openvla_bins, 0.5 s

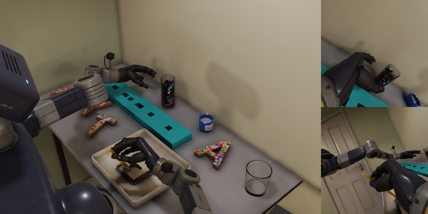R -138 139 1108, -98 13 15, -6 -92 39, 4, tips 15 35 125, 21 54 126, 4 54 125, -13 53 122, -28 50 109. L -48 -115 1517, 90 43 1, -27 58 -77, 84, tips 15 2 124, 24 -96 126, 6 -96 125, -10 -40 66, -21 -39 59. Base. Camera 926, -2 -80 -59

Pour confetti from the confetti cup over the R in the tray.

141 135 118 127 96 105 0 128 128 128 128 128 128 128 128 127 128 128 128 128 128 128 128 128 128 128 128 128 222 128 128 128 128 128 128 128 128 128 128 128 128 128 128 128 128 128 128
